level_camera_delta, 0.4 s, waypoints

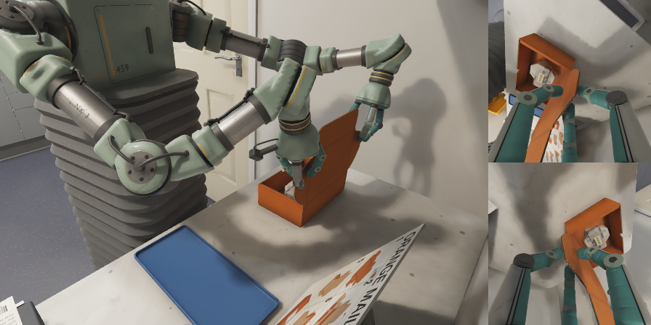R 126 356 569, 20 94 28, 21 -32 92, 27, tips 0 -21 147, 19 11 146, -19 11 147. L 331 355 784, -27 94 -22, 91 32 26, 27, tips 0 22 146, 18 -10 147, -18 -11 147. Base. Camera 538, -1 49 87, 100 1 0

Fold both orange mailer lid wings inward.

R500500500500500500485t500508500i494497500m508496500 L500500500500500500483t500491501i492505500m508505500 B500500500
